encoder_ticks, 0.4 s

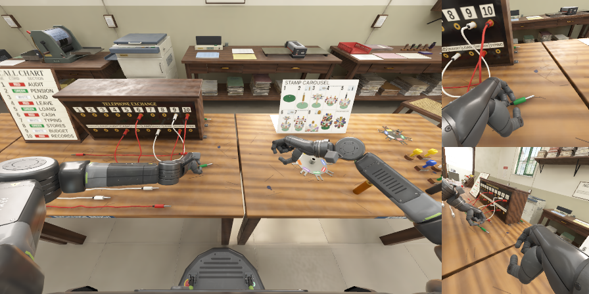R joints 25 61 -27 105 103 -46 -18, 453 -219 154, 1 52 -85, 77 53 34, 7, tips 18 31 106, 18 63 108, 7 44 74, -10 40 66, -21 39 59. L joints 72 44 -105 110 15 -52 127, 485 95 37, 15 -49 -86, -96 -29 0, 7, tips 18 -31 106, 18 -63 108, 6 -44 74, -10 -40 66, -22 -40 59. Torso joints 319. Base. Head 0 46. Camera 84 -1 610, 68 0 -73, 0 -100 0
2336,2741,1739,3247,3219,1527,1845,7,18,31,106,18,63,108,7,44,74,-10,40,66,-21,39,59,2867,2543,856,3302,2222,1461,3491,7,18,-31,106,18,-63,108,6,-44,74,-10,-40,66,-22,-40,59,319,0,0,2048,2049,2569

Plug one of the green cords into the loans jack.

2330,2744,1745,3239,3232,1522,1830,7,18,31,106,18,63,107,7,44,74,-10,40,66,-21,39,59,2854,2601,850,3293,2202,1522,3481,7,18,-31,106,18,-63,108,6,-43,75,-10,-40,66,-22,-40,59,319,0,0,2048,2049,2569
